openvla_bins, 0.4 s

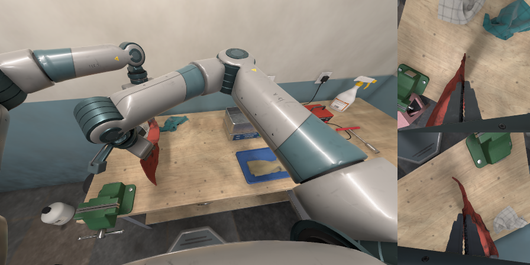R -195 75 492, -5 38 93, -86 -48 15, 5. L -224 -66 616, 3 78 62, 69 -46 56, 4. Base. Head -8 48. Camera 1582, 0 -66 -75

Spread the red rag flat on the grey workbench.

128 128 128 128 128 128 7 128 128 128 128 128 128 6 128 128 128 128 128
